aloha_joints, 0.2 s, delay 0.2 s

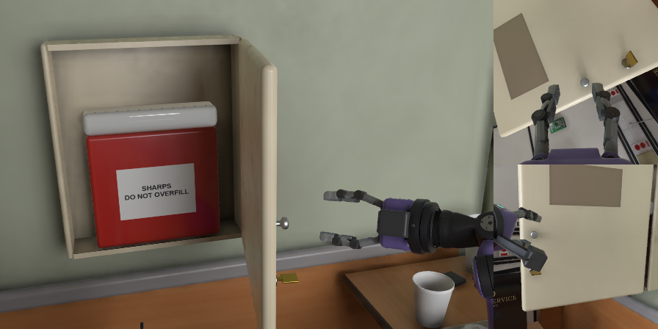R joints -9 -81 99 55 73 61, 37 -87 1215, 99 -8 -13, -9 39 -92, 44. Camera -206 568 1519, 48 -82 -31, -87 -50 -1
[-0.163, -1.417, 1.726, 0.956, 1.274, 1.063, 0.54]

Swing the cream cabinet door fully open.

done
